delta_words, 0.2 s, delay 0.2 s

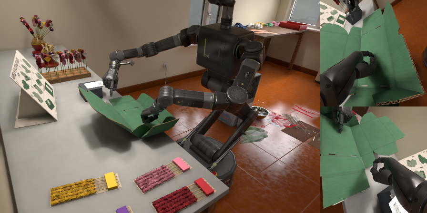R -249 615 1220, -3 99 -17, -18 -17 -97, 0, tips 33 78 95, 29 110 121, 5 41 64, -10 38 59, -22 38 54. L -3 662 953, 9 99 -6, 80 -11 -58, 0, tips 33 -78 95, 29 -111 121, 6 -40 64, -9 -38 59, -21 -37 55. Base. Camera 1439, 3 50 87, 100 -6 0

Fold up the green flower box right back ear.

R left 29 down 56 near 37 tipnear 1 cw 4 tipleft 1t500500500i500500500m500500500r500500500l500500500 L right 3 down 12 near 1 tipnear 2 tipright 2t500499500i499503502m500500500r500500500l500500500 B500500500
